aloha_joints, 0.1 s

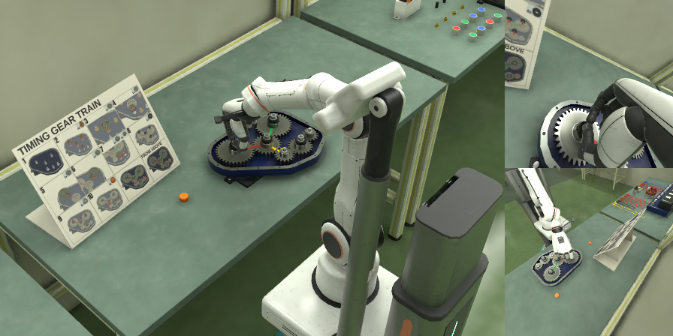R joints 14 -3 126 -27 25 23, 567 -130 64, 1 0 -100, 90 -45 1, 0, tips 24 51 153, 27 84 156, 9 61 97, -14 57 86, -30 57 78. Torso joints 370. Base. Camera -487 934 1322, 51 -54 -67, -73 -68 0
[0.239, -0.052, 2.201, -0.466, 0.430, 0.408, 0.00, 0.024, 0.051, 0.153, 0.027, 0.084, 0.156, 0.009, 0.061, 0.097, -0.014, 0.057, 0.086, -0.030, 0.057, 0.078, 0.370, 0.000, 0.000, 0.000]

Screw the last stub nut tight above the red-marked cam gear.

[0.174, -0.040, 2.190, -0.762, 0.545, 0.801, 0.00, 0.028, 0.070, 0.144, 0.030, 0.063, 0.145, 0.009, 0.061, 0.093, -0.014, 0.058, 0.082, -0.030, 0.058, 0.075, 0.370, 0.000, 0.000, 0.000]
